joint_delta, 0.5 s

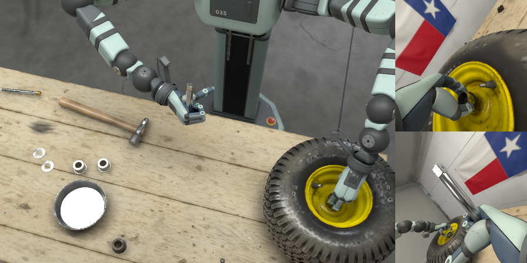R joints 106 44 63 110 -16 -4 3, 501 33 298, -26 96 -6, 97 26 -2, 46, tips 6 -25 96, 17 34 55, 5 34 54, -8 29 52. L joints 131 56 33 86 34 -13 -66, 578 388 134, -1 -3 -100, -98 20 1, 25, tips 13 -20 104, 19 -56 105, 5 -59 105, -8 -36 47. Torso joints 790. Camera 1081 174 1271, -46 -14 -88, -27 96 -2

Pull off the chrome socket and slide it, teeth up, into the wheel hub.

R503501500502502500500501t499499500i500500500m500503495r500504494 L498503499505496505500485t502471489i498516495m500517493r500500500
